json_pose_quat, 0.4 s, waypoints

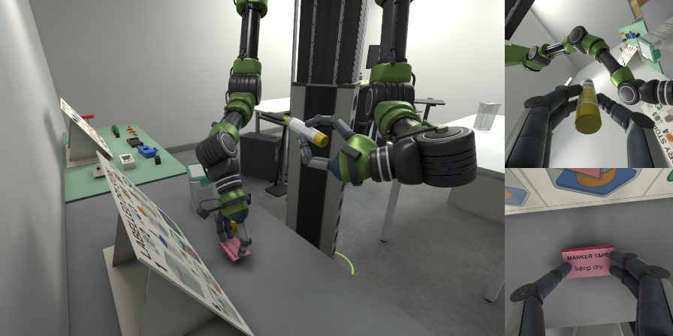R 568 6 33, 0 -2 -100, -42 -91 2, 54, tips 0 -34 146, 12 37 147, -12 37 147. L 479 145 310, -37 -91 21, 54 -39 -75, 16, tips 0 17 144, 12 -17 146, -12 -15 145. Base. Camera 989 316 457, -79 -48 -39, -51 86 -1
{"right": {"position": [0.568, 0.006, 0.033], "rotation": [0.012, 0.976, -0.217, 0.000], "gripper": 0.054, "thumb": [0.000, -0.034, 0.146], "index": [0.012, 0.037, 0.147], "middle": [-0.012, 0.037, 0.147]}, "left": {"position": [0.479, 0.145, 0.310], "rotation": [0.122, 0.326, 0.538, -0.768], "gripper": 0.016, "thumb": [0.000, 0.017, 0.144], "index": [0.012, -0.017, 0.146], "middle": [-0.012, -0.015, 0.145]}, "base": [0.000, 0.000, 0.000]}

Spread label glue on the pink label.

{"right": {"position": [0.567, 0.006, 0.053], "rotation": [0.011, 0.976, -0.217, 0.003], "gripper": 0.040, "thumb": [0.000, -0.032, 0.145], "index": [0.012, 0.034, 0.147], "middle": [-0.012, 0.035, 0.147]}, "left": {"position": [0.479, 0.145, 0.311], "rotation": [0.122, 0.325, 0.537, -0.768], "gripper": 0.001, "thumb": [0.000, -0.001, 0.137], "index": [0.012, 0.002, 0.137], "middle": [-0.012, 0.001, 0.138]}}
